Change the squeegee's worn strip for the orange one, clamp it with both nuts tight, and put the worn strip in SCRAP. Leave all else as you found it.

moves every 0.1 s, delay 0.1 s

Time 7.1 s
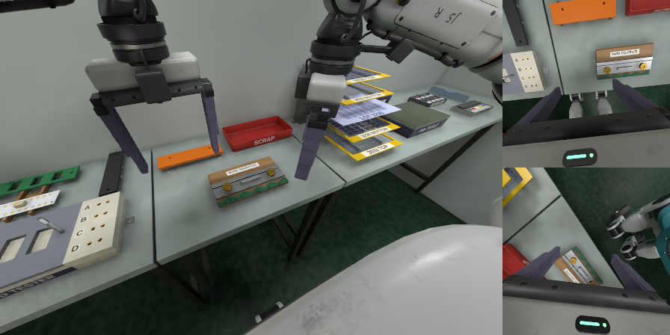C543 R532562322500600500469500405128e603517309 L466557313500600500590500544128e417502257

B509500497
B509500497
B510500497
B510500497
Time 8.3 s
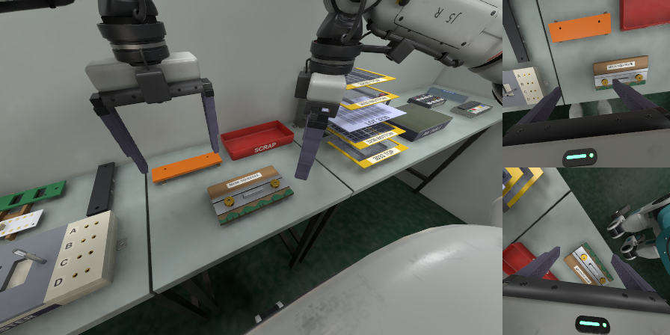C543 R532562322500600500469500405128e603517310 L466557313500600500590500544128e417502257

B510500496
B509500497
B508500497
B508500497
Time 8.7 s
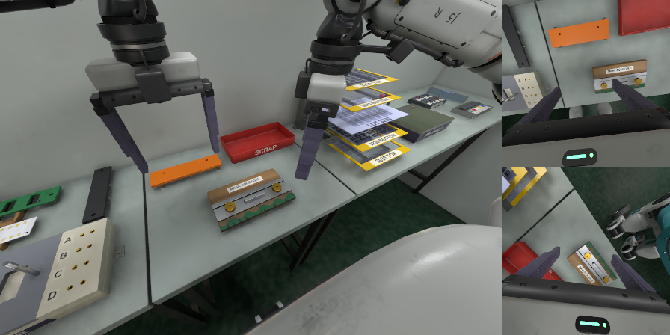C543 R532562322500600500469500405128e603517309 L466557313500600500590500544128e417502257

B508500497
B507500498
B506500498
B505500498
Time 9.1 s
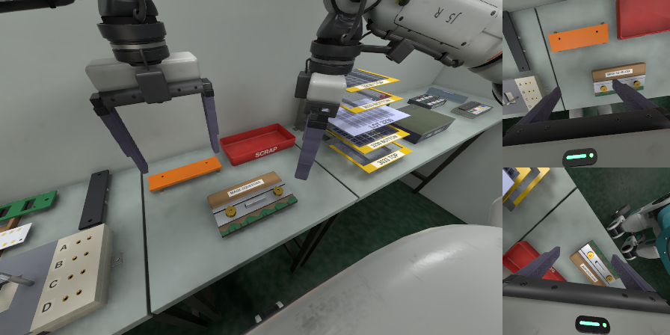C543 R532562322500600500469500405128e603517309 L466557313500600500590500544128e418502257

B504500499
B503500499
hold
B501500499
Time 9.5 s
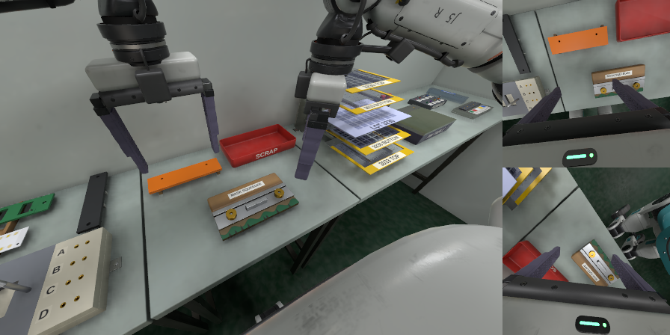C543 R532562322500600500469500405128e603517309 L466557313500600500590500544128e418502257

hold
hold
hold
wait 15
R500500500500501500460 L501501500500500500460
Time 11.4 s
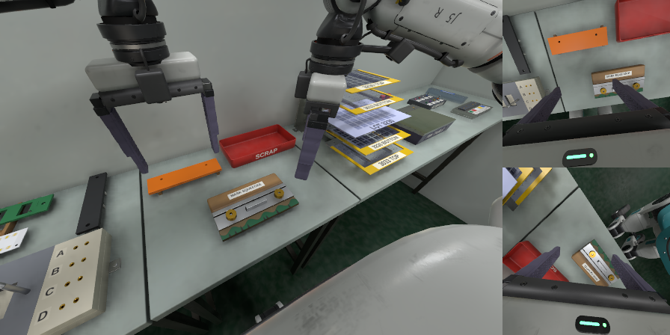C543 R532562322500600500469500405128e603517309 L466557313500600500590500544128e418502257

R498502499500509500460 L503505500501500498460
R496504499500519500460 L508512499503499495460
R493507498500534500460 L514522498505499490500
R491511496500546500460 L520531498507499486500
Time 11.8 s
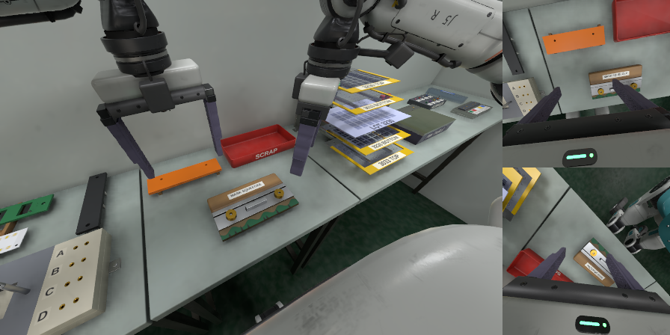C543 R531564322500600500450500414090e602516309 L469561313505600504589494545128e415503256

R489515496500552500464e495495502 L522538498507499485500
R489518496500554500500e494494502 L519541498506499486460
R489520496500555500500e494497503 L513541498504499490460
R489521496500554500500e493498504 L507537499502499495460
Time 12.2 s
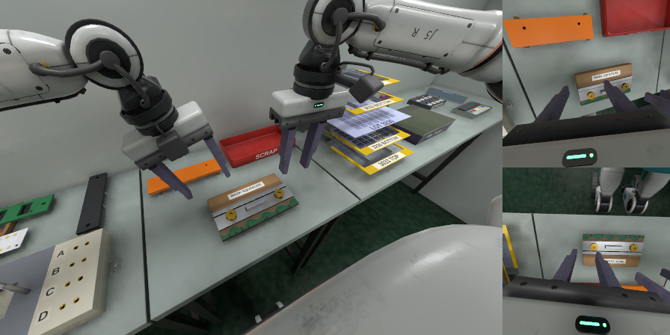C543 R526571320500600500403500474046e600515311 L477578312525596513585471544076e404514254

R489518496500554500500e492497504 L503526500501500498460
R490515496500552500500e492495503 L500515500500500500460
R492513497500542500500 L499507499500500500474
R494513498500530500500
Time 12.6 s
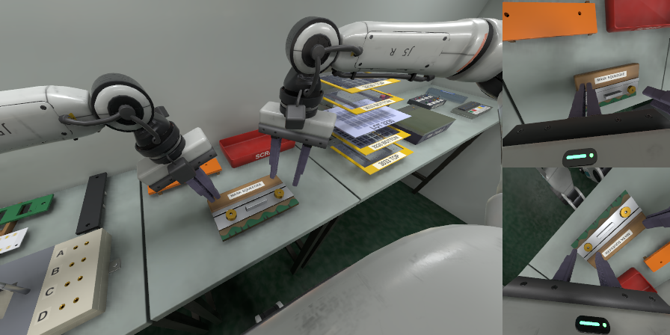C543 R522578318500600500413500550046e597513312 L478587312528595514584469545000e402521254

R497514498500516501500
R499514499500506501500
R500511500500501500500
R500507501
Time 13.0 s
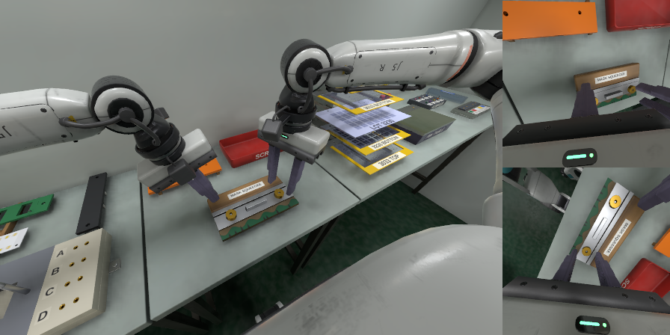C543 R520585318500600500426500567046e595515313 L478588311528595515584468544000e401521254

R500503500
hold
hold
R500505500500503500500 L500505501
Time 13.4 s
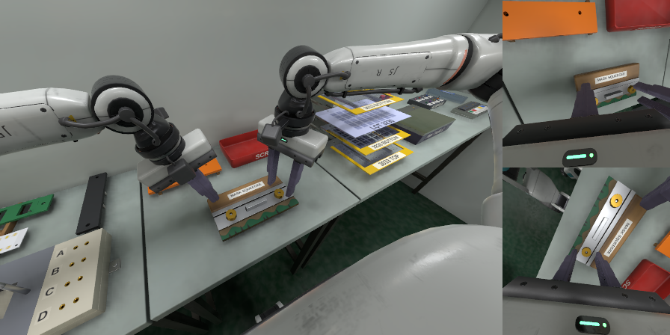C543 R520585318500600500425500567046e595515314 L478587311528595515584468544000e401521254

R500510500500505500500 L500510501
R500514501 L500513500
R500514500500501500500 L500513499
R500511500 L499510500
